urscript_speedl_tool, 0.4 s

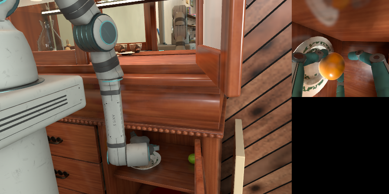R -59 511 935, -3 39 92, 56 -75 34, 70, tips 0 -48 179, 29 17 175, -45 26 179. Camera 603, -2 27 96, 100 6 0

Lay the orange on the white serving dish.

speedl(in_tool([-0.001, 0.000, 0.000, 0.00, 0.00, 0.00]), a=5)
rq_move(146)
set_thumb([0.000, -0.046, 0.008])
set_index([0.000, 0.000, 0.000])
set_middle([-0.042, 0.041, 0.011])
